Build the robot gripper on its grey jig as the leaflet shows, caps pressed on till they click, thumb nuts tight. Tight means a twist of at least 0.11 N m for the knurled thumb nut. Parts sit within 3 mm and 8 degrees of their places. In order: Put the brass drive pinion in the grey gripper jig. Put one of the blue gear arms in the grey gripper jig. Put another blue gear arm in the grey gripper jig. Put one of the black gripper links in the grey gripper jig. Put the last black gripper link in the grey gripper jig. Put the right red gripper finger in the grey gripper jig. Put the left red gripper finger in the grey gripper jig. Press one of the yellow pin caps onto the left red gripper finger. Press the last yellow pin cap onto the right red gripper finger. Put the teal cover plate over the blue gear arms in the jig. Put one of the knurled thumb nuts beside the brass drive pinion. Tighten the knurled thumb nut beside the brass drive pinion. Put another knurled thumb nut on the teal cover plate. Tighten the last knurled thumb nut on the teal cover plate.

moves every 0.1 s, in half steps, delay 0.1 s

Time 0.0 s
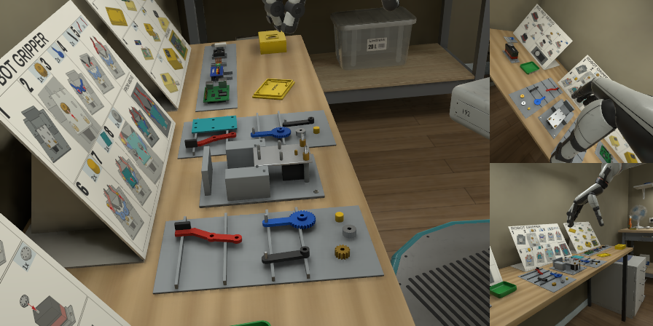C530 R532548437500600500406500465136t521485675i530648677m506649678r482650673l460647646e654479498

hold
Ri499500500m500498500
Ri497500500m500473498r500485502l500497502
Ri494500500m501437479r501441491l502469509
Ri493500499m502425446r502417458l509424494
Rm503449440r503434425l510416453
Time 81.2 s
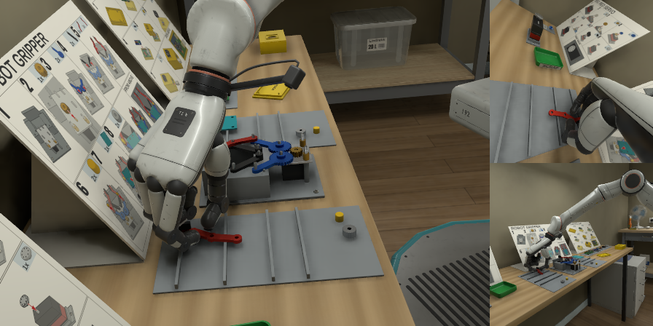C530 R477611398500600500443500418003t524549655i525585657m509562605r486557594l469556584e579505465

Rt500504500i501495500
Rt500503500i501495500
Rt500499500i500498500
Rt500502498i500497498r500500499
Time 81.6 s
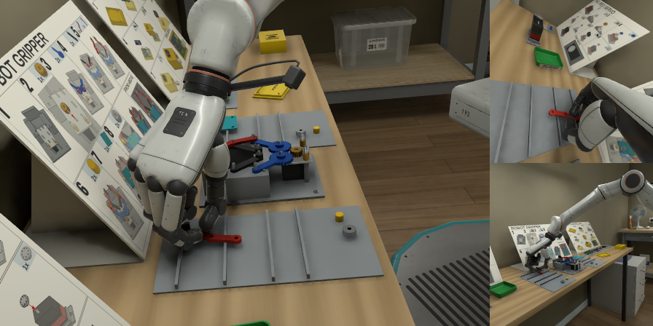C530 R477611398500600500443500418000t524554655i526580658m509562605r486557594l469556584e579505465

Rt501505496i501495496m500500496r500500496l501501497
Rt501508496i501493496l501501496
Rm500500495r500500496
Rm500500495r500500496l501501497
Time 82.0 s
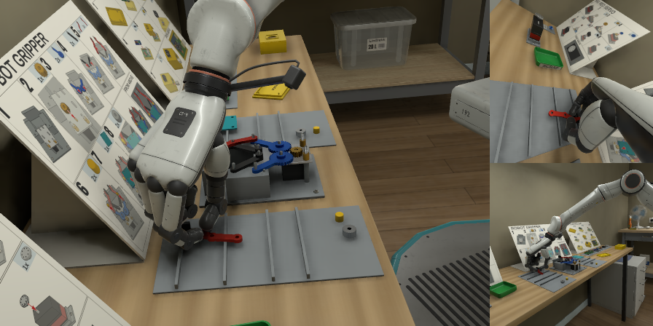C530 R477611398500600500443500418000t524553655i526579657m509562602r486557591l470556581e579505465

Rr500500496l501501497
Rt502508496m500500496r500501496l500501497
Rm500500496r499501496l500501497
R503492504
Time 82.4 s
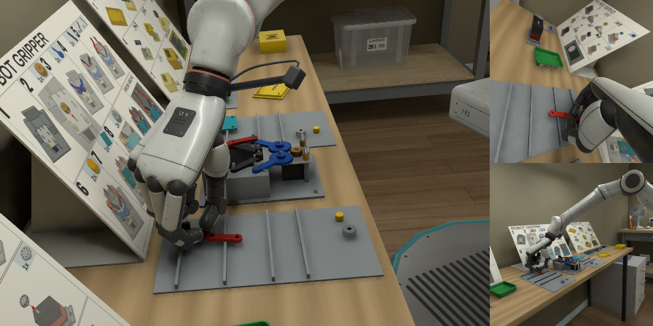C530 R477611398500600500443500418000t524553655i526579657m509562596r486557586l470558577e579505465

R503484506m500500496r499501496l500501497
R505476516
R507472524m500501497r500502497l500501497
R513464539
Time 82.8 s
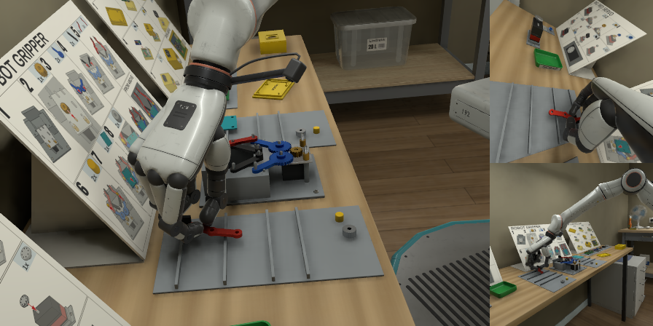C530 R478609400499600500443500418000t524553655i526579657m509562591r486558581l469559574e580504466

R517460553499502497500
R519458565m500501499r499502499
R521460573
R521468569
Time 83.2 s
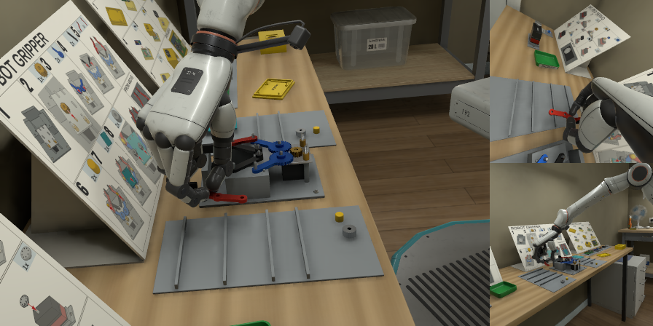C530 R481601411500600499442499419000t524553655i526579657m509563589r486560580l469560572e585497472

R518476563502500497500
R515488552
R512496541
R509504525
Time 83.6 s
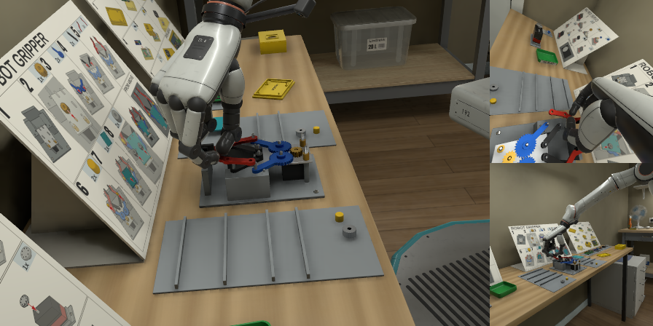C530 R484596424500600499442499419000t524553655i526579657m509564589r485561579l469560572e591492478

R506506515
hold
R502500501
R502498501
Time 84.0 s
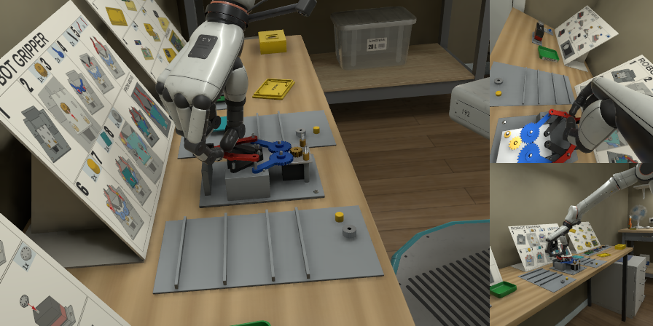C530 R485597428501600500442500419000t524553655i526579657m509564589r485561579l469560572e591491479

hold
hold
R502502501503496499500
R502504501503490499500
R502506501
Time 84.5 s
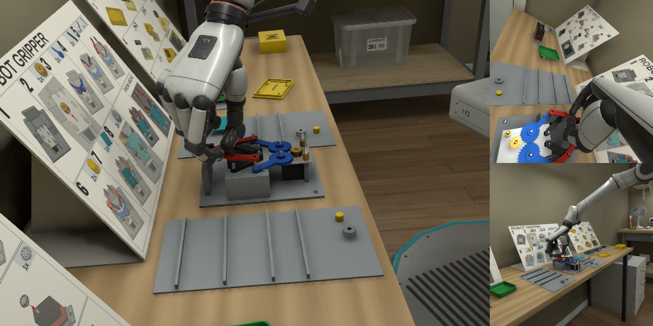C530 R486597428501600501443501418000t524553655i526579657m509564589r485561579l469560572e591492479

R501504503
R502504501
R500504500
R502506501
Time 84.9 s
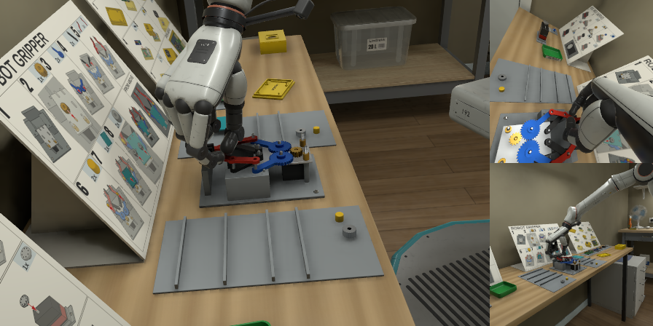C530 R485599428501600501445502416000t524553655i526579657m509564589r485561579l469560572e590492479

R502506501
hold
hold
hold
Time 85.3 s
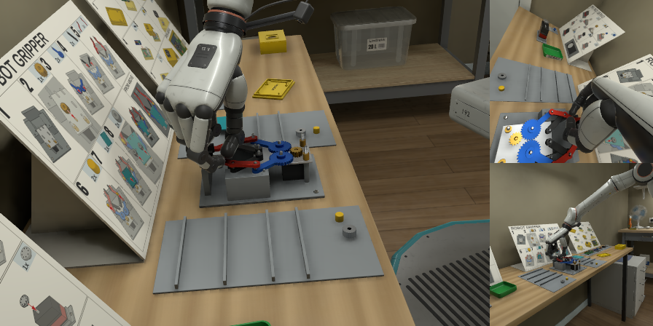C530 R485600428501600501445502416000t524553655i526579657m509564589r485561579l469560572e589493479

R502500501
R502504501t501506497i501494497
R501504503t500502499i500498499
R501502503t500499500i500501500
Rt500498500i500502500
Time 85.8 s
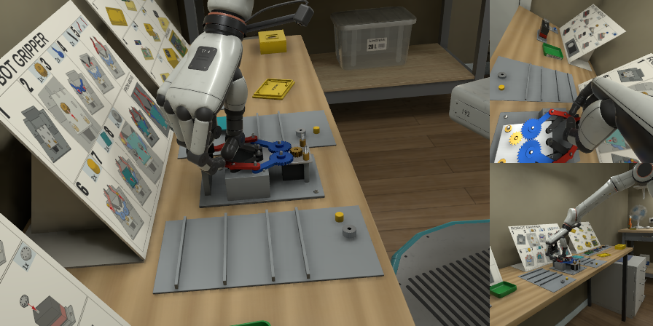C530 R485601428501600501445502416000t524553655i526579657m509564589r485561579l469560572e589493479

Rt500497500i500503500
Rt500497500i499504500m500499506r500498505l501498505
Rm500499508l500498504
Rm500500508r500498509l501497508
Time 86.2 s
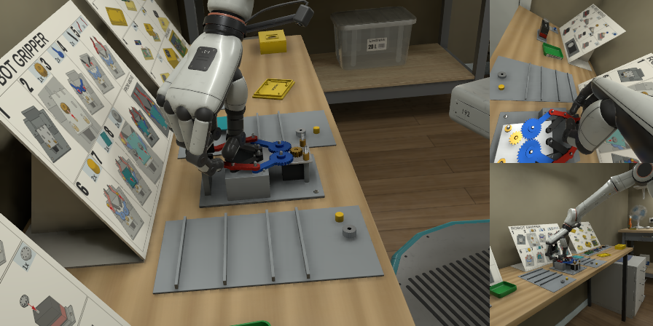C530 R485601428501600501445502416002t524550655i525583657m509563593r485559582l469558575e589493479

Rm500500503r500499507l500500505
Rt500498500i500502499m499500503r500500505l500501504
R505488498t500498500m499500503r500500503l501500502
R512478495500502500500i500502500m500500503r500500503l501500502
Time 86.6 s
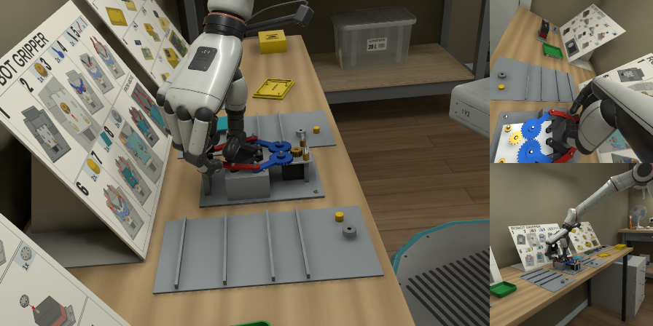C530 R485601428502600501445502416004t524548655i525585656m509563599r485558590l469558581e589493479

R529472484m500500503l501499502
R550476471m500500503r500499502
R572482457499500502500m500500503
R587494450m500500503l501499501
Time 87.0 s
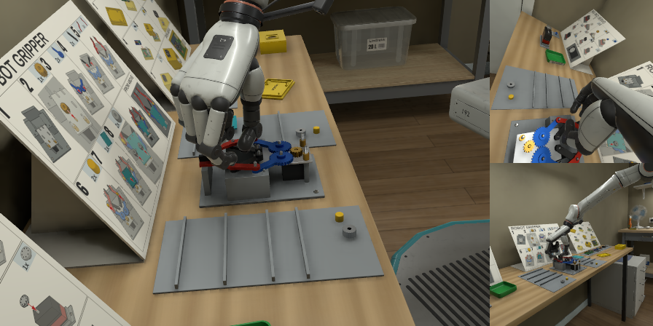C530 R494596423501600501444501417006t524547655i525587657m509562603r486557594l469556583e595489479

R591508447499502502500
R589518446
R581526453m500500501
R570532461498500499500
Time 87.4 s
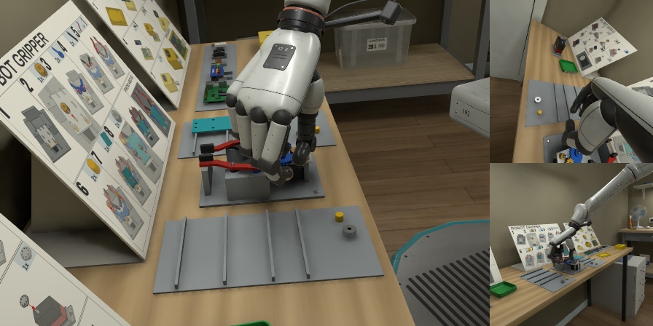C530 R513599411500600501443500418006t524547655i525587657m509562605r486557594l470556584e608483478

R550534471
R535532483
R517524494
R506516497
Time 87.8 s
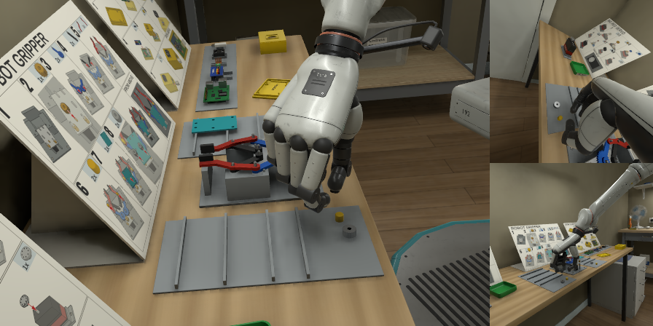C530 R523606406500600500443500418006t524547655i525587657m509562605r486557594l470556584e611483476

R502506501
hold
R501498503499500502500
hold
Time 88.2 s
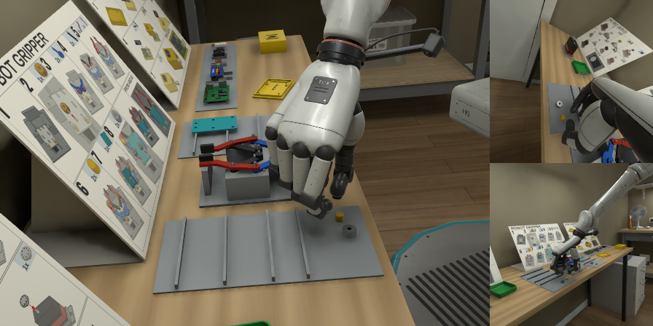C530 R523608406500600500443500418006t524547655i525587657m509562605r486557594l470556584e610483475

hold
R505500498
R509506496
R510510494
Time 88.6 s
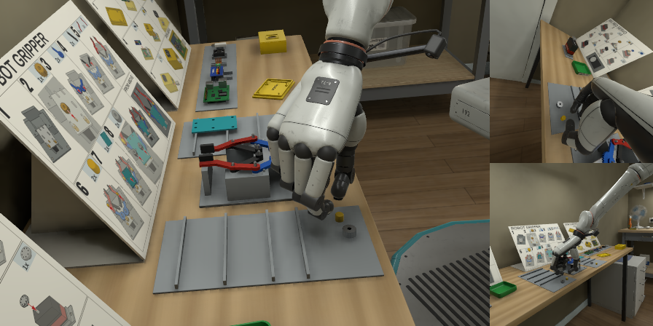C530 R524608405499600500443499418006t524547655i525587657m509562605r486557594l470556584e611483475

R510512494
R507512495
R505510498
R502506501
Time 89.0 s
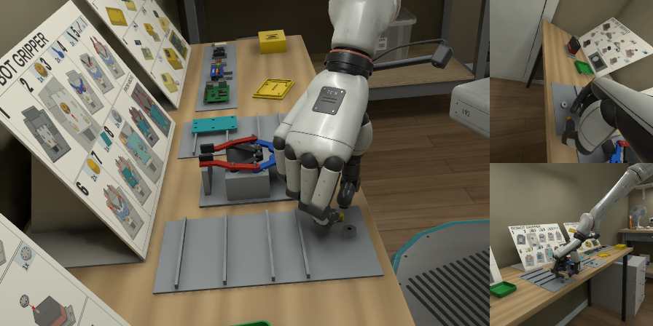C530 R525611404499600500443499418006t524547655i525587657m509562605r486557594l470556584e610483474

R502504501
hold
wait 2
Rt500505500i500495500
hold
